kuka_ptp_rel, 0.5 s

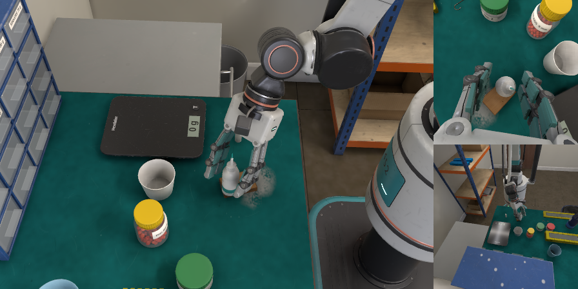R joints -3 25 160 24 72 125, 508 121 69, 29 39 -87, 81 -59 0, 56. Torso joints 17. Camera 526 600 784, 1 -61 -79, -100 -4 1

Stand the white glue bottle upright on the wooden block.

PTP_REL {A1 -0.40, A2 0.20, A3 -0.37, A4 0.20, A5 -0.04, A6 0.41}
GRIP(27.8)
